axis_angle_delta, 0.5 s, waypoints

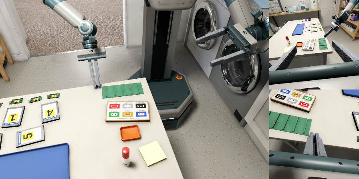R 492 -439 17, 68 7 -73, 11 -99 0, 7. L 579 8 232, 7 -95 -31, -100 -9 4, 128. Camera 1232 -356 736, -69 9 -72, 12 99 1

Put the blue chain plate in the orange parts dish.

right position: -0.8 0.0 -0.1; rotation: 0.06 0.60 -0.80 0.5; gripper: 0.8
left position: 0.0 0.0 0.0; rotation: -0.27 -0.85 0.45 0.1
